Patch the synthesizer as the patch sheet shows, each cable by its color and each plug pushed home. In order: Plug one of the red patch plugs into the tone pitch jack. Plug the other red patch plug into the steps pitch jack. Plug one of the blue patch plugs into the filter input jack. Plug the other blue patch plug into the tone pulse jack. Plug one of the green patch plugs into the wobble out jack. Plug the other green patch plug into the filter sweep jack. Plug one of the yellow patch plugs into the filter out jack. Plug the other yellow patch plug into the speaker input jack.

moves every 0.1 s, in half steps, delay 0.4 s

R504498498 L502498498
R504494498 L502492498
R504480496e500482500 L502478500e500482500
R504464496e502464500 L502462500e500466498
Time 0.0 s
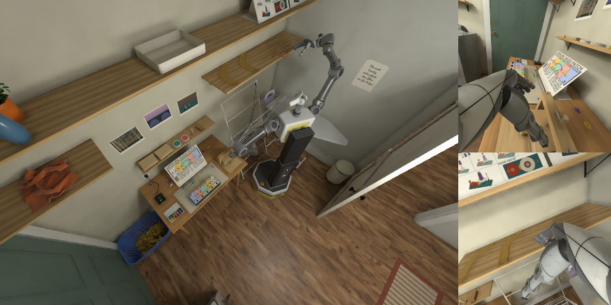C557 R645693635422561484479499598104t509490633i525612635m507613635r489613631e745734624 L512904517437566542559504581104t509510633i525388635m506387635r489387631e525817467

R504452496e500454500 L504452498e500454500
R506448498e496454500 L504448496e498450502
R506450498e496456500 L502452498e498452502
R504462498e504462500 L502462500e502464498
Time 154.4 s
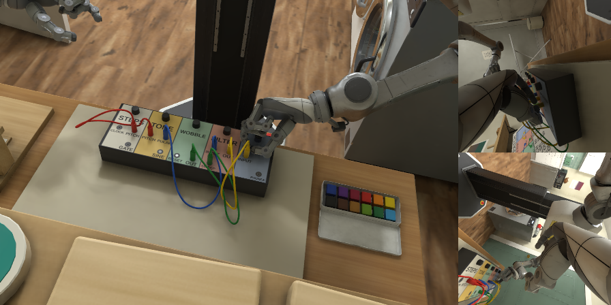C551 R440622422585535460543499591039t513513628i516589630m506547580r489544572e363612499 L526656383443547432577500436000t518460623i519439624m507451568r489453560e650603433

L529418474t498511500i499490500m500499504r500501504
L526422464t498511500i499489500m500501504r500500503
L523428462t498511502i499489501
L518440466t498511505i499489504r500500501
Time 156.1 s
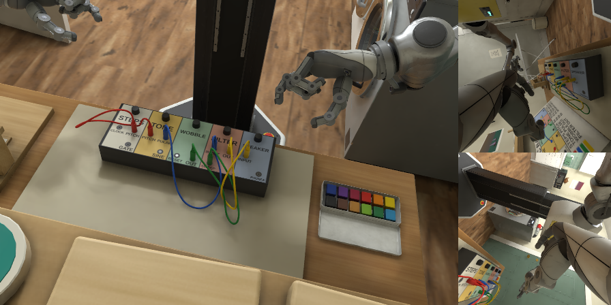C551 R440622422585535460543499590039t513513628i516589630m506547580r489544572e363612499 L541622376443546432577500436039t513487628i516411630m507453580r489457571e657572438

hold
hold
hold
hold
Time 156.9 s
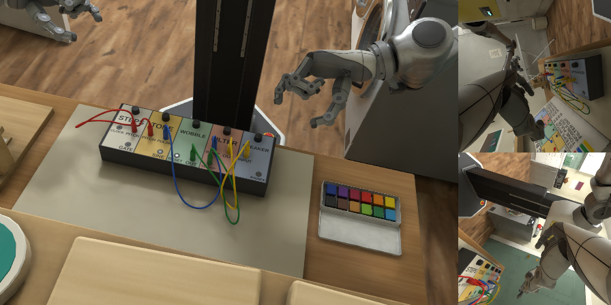C551 R440622422585535460543499590039t513513628i516589630m506547580r489544572e363612499 L541622376443546432577500436039t513487628i516411630m507453580r489457571e657572438

done
